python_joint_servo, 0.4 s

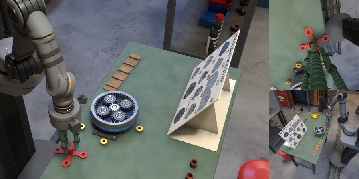R joints 38 -10 14 141 -7 29 27, 390 -204 49, 0 0 -100, -89 -46 0, 33. Torso joints 752. Base. Camera 858 -919 1135, -22 68 -70, 94 34 3
arm.servo_j([0.662, -0.180, 0.238, 2.466, -0.127, 0.506, 0.476])
arm.gripper.move(0.033)
torso.move(0.752)
base.move(0.000, 0.000, 0.000)

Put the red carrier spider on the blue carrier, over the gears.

arm.servo_j([0.645, -0.168, 0.317, 2.501, -0.109, 0.366, 0.532])
